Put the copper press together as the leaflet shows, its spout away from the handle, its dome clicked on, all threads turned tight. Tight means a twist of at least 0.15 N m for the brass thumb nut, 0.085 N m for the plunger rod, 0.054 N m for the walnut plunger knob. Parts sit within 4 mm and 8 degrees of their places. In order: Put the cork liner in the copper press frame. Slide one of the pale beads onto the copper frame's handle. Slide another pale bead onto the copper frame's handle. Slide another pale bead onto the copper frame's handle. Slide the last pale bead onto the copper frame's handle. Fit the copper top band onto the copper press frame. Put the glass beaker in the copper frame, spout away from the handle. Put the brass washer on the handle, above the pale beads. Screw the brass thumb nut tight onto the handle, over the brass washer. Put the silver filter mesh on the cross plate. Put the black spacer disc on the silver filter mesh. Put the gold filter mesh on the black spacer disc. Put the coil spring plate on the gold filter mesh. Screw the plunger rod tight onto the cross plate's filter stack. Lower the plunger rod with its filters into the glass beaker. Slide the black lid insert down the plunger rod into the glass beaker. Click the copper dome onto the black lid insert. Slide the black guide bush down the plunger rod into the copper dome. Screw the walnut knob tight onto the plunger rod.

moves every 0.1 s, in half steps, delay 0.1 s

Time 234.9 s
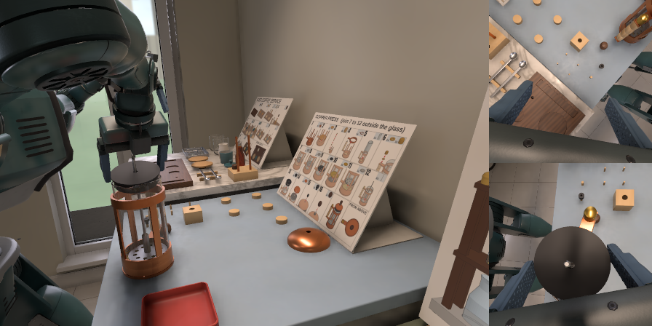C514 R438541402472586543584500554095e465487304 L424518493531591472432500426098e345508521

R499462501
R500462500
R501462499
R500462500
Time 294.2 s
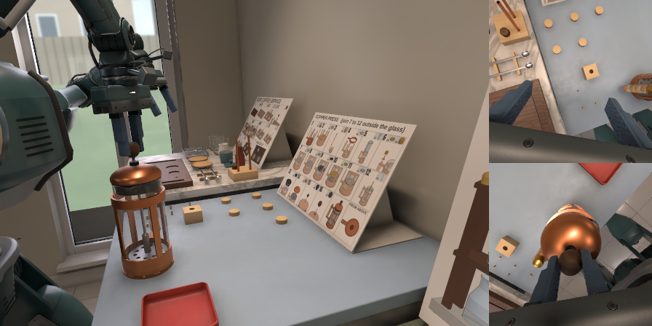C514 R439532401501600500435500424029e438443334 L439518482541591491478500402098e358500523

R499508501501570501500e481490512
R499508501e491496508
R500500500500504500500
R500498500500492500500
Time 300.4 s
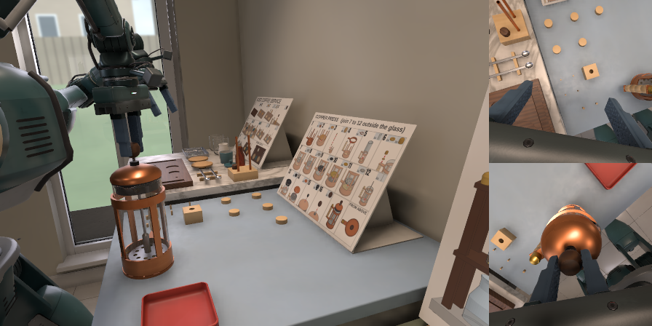C514 R439532401501600500452500412029e444447332 L438518482541591491478500402098e358500523

R500508500499568501509e467476514
R500506500500526500500e490492507
hold
R500500500500492500500
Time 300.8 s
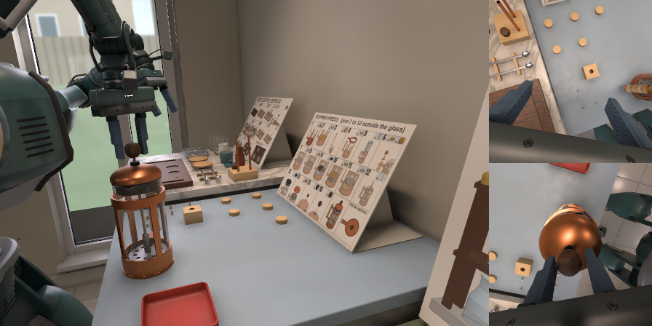C514 R439533401500600500428500431038e440444334 L439518482541591491478500402098e358500523

R500496500500450500500
R500492500500406500500
R501496499500386500500
R501500499499382499500
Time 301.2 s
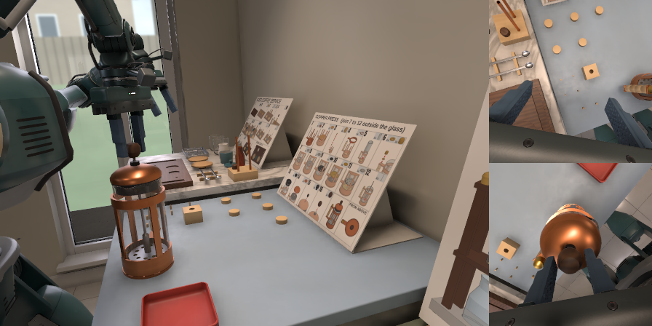C514 R439532401500600500489500401038e448450331 L439518482541591491478500402098e358500523

R501500499499382499500e541538492
R501500499500382500500
R500500500500380500500
R500502500499380499500
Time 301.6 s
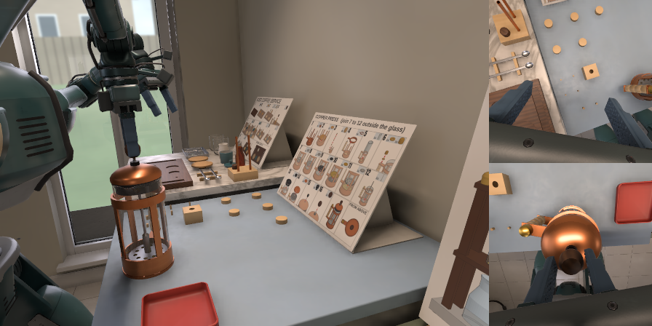C514 R439532401500600500572500430038e457459330 L439518482541591491478500402098e358500523

R501500499499382499500e528538498
R501500499499382499500
R501500499500382500500
R501502499500382500500e524538502
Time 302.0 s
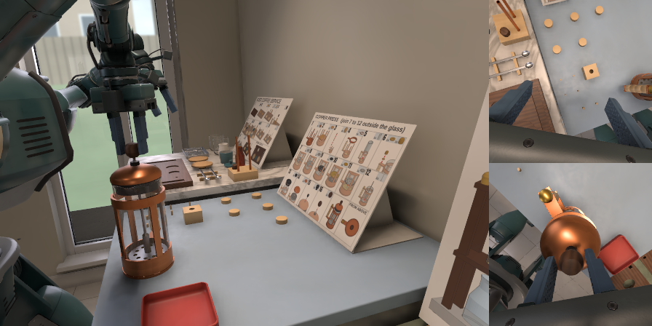C514 R439532401500600500600500501038e464468330 L438518482541591491478500402098e358500523

R500502500499382499500
R500500500499380499500
R501500501499382499500
R501500501499382499500e517534506
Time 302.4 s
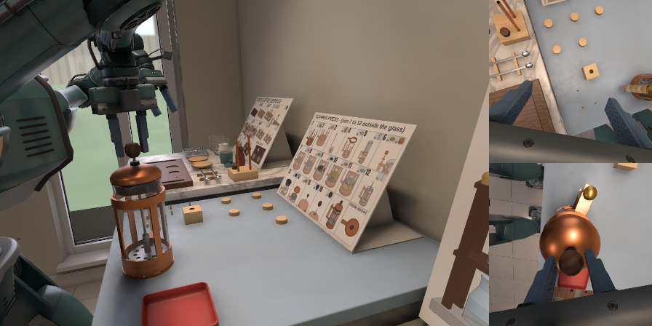C514 R439532401500600501553499585038e469477331 L439518482541591491478500402098e358500523

R500500500497380500500
R500500500497382500500
R501502501500382500500e512532510
R501502501500380500500
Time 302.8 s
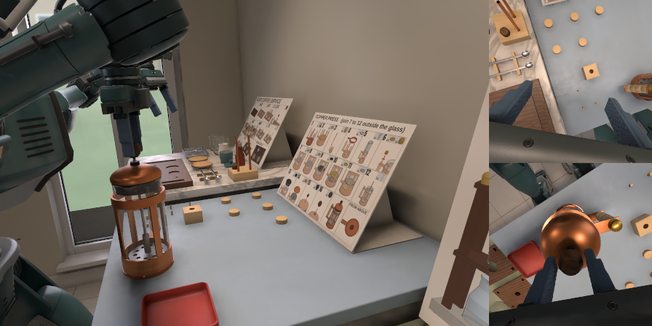C514 R440532401500600500467500594038e472484333 L439518482541591491478500402098e358500523

R500500500499382499500
R499500501499382499500e509530513
R499500501499380499500
R500500500499380499500
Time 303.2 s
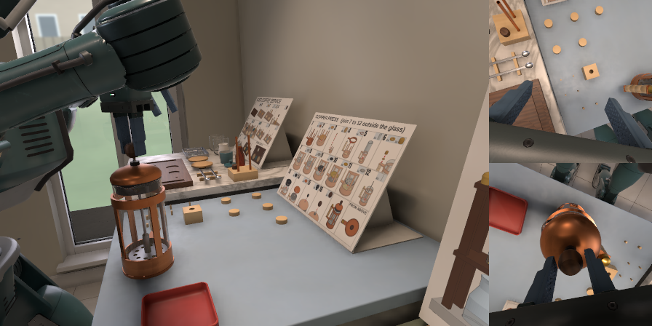C514 R439532401500600500410500543038e474491335 L439518482541591491478500402098e358500523

R500500500499382499500e507528510
R500500500499390499472
R500500500499430499500
R500500500500476500500
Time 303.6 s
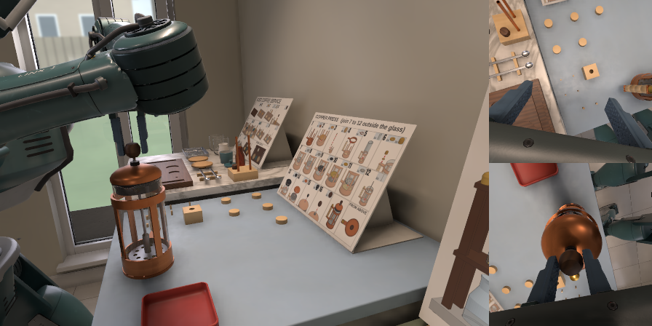C514 R439532401500600500404500471030e475496338 L439518482541591491478500402098e358500523

R500502500
hold
hold
R500506500500550500500
R500508500501600501500e495476488
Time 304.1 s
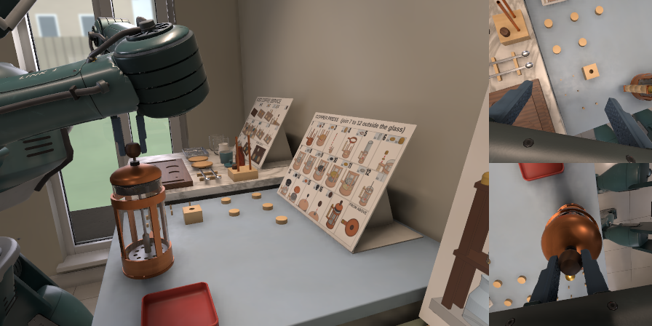C514 R439532401500600500404500474029e475496337 L439518482541591491478500402098e358500523

R500508500501618501500e495472486
R501510499500620503500e493474487
R501508499500620503500e493474487
R500508500501622501500e492472486
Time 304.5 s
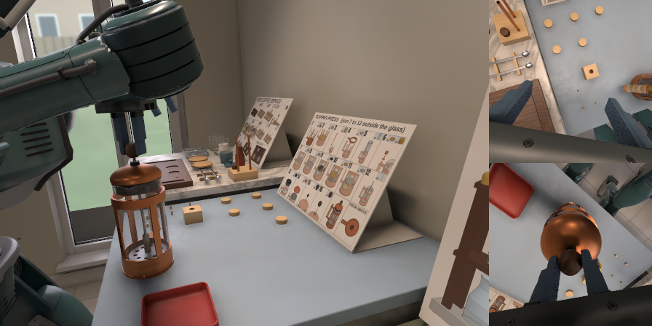C514 R439532401500600500424500565029e473489335 L438518482541591491478500402098e358500523

R499508499501622501500e491470487
R499508499501620501500e491472487
R500508500501620501500e491472490
R500508500501620501500e488470490
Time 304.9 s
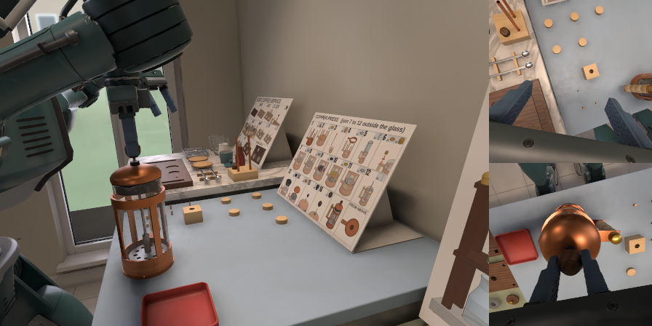C514 R439532401500600500503500600029e471482333 L438518482541591491478500402098e358500523

R499508499501622501500e486468488
R499508499501622501500e485468489
R499508499501620501500e485468492
R499508499501620501500e483466494
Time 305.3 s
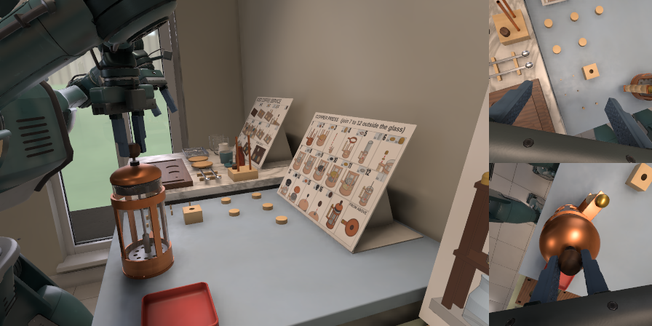C514 R439532401500600500573500568029e467474331 L438518482541591491478500402098e358500523

R500508500501622501500e480464494
R499508501501622501500e478464496
R497508500501620501500e476464498
R497508500501620501500e475462499
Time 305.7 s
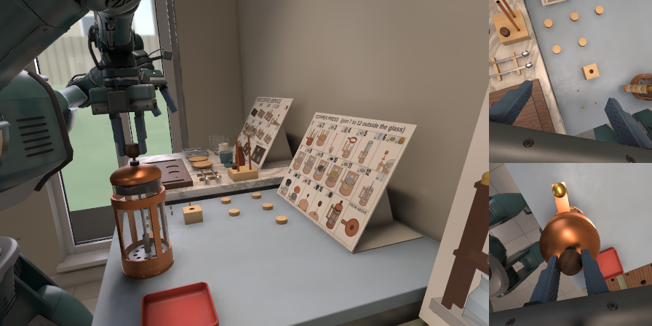C514 R439533401500600500599500485029e463466330 L438518482541591491478500402098e358500523

R497508500501620501500e472462502
R499508501501620501500e469462504
R499508501500620503500e467460506
R497508500500622503500
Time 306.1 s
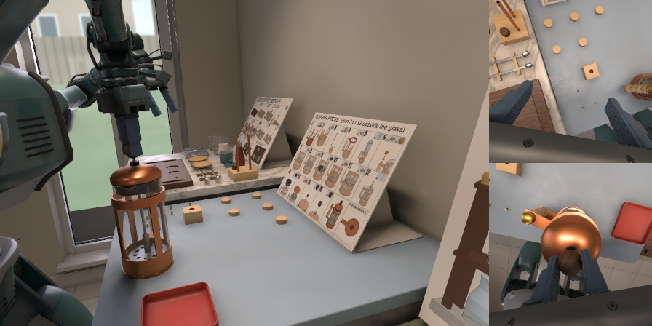C514 R439533401501600500541500409029e456457330 L438518482541591491478500402098e358500523

R497508500501622501500
R500508500501620501500
R500508500501620501500
R500508500501612501510e451462515
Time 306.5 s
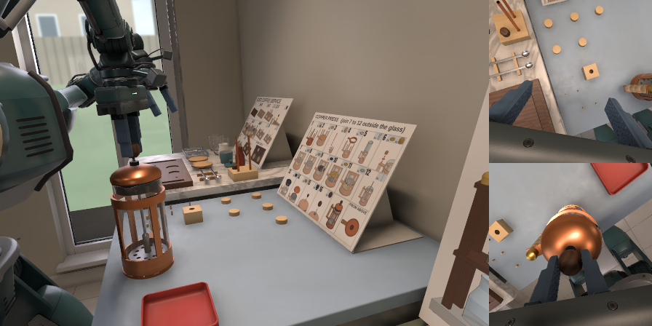C514 R439533401501600500464500407029e447449332 L438518482541591491478500402098e358500523

R499508501501570501500
R500508500499528501500
R500502500500506500500
R500500500500492500500
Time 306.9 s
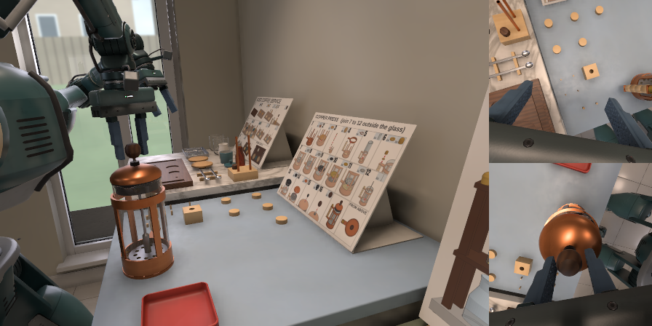C514 R439534401500600499428500430039e442445334 L439518482541591491478500402098e358500523

R500496500500450500500
R500492500500406500500
R501494499500386500500
R501498499499382499500
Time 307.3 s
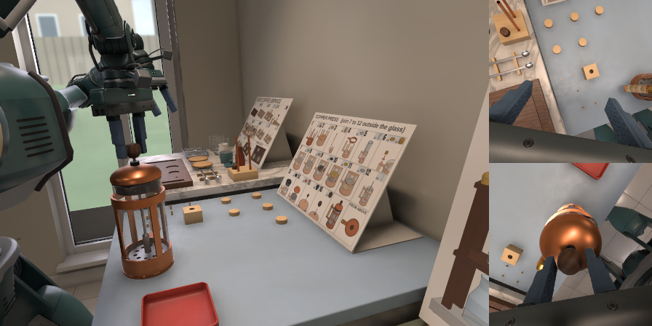C514 R439533401500600500468500405039e450451331 L439518482541591491478500402098e358500523

R500500500499380499500e540540493
R500502500500380500500
R500502497500382500500
R501500499499382499500e533538497
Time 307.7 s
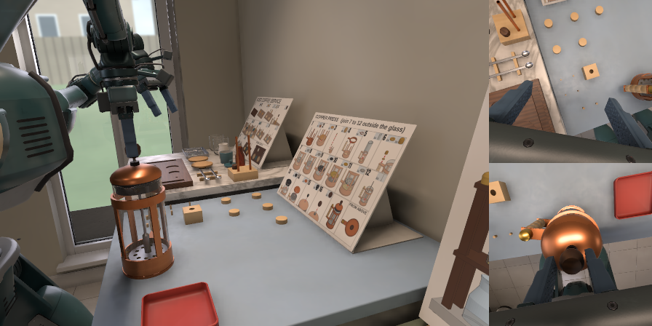C514 R439533401500600500554500416039e459461330 L438518482541591491478500402098e358500523

R500500500499380499500
R500500500499382499500
R501502499500382500500e524538500
R501502499500382500500
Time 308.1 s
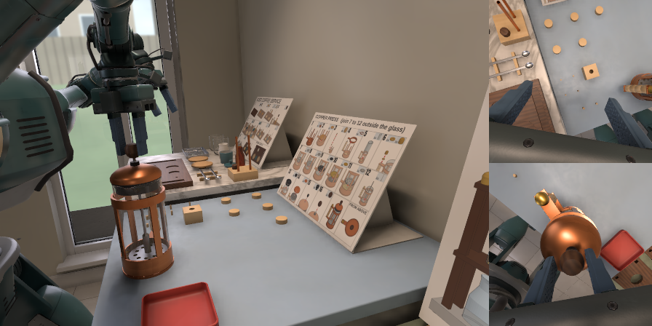C514 R439533401501600500600499490039e465469330 L439518482541591491478500402098e358500523

R500500500499382499500
R501500501499380499500
R501500501499382499500e517534506
R500500500497382500500
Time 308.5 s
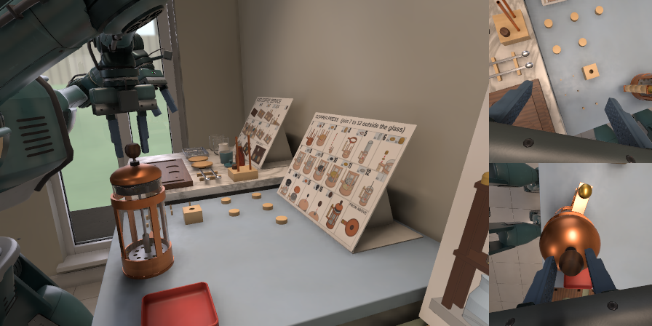C514 R439533401500600501570500572039e469478331 L439518482541591491478500402098e358500523

R500500500497382500500
R501502501499380499500e514532509
R501502501500382500500
R500500500499380499500
